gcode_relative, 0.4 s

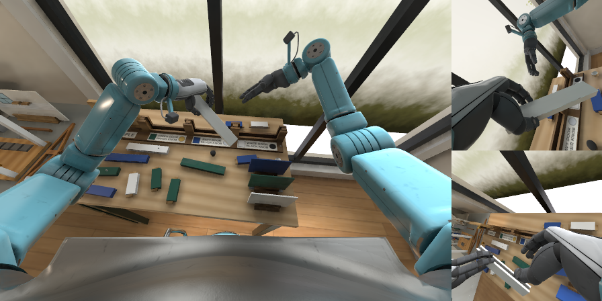R 552 -70 310, -49 82 -28, 68 17 -71, 33, tips 15 23 124, 23 71 126, 6 71 126. L 513 75 297, 26 -14 -96, -67 69 -28, 30, tips 15 -23 124, 25 -69 125, 7 -68 125. Base. Head 0 56. Camera 114 0 634, 56 0 -83, 0 -100 0

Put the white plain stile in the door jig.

T1 G91 G1 X-9.7 Y50.6 Z-12.6 A6.6 B3.3 C0.3 S33.6
T2 G91 G1 X23.5 Y-1.8 Z35.3 A2.6 B-4.4 C-3.1 S15.9
